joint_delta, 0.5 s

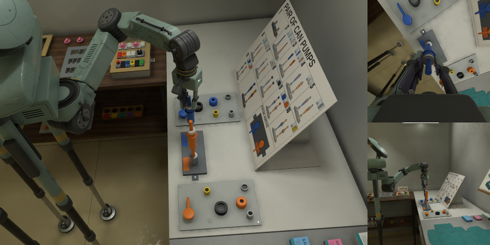R joints -59 109 69 113 -116 -100 -111, 629 -21 225, 0 0 -100, 77 -64 0, 25. Torso joints 621. Base. Camera 505 -793 1053, 8 64 -77, 98 -20 -7

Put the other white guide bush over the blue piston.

R500500500500500500500534
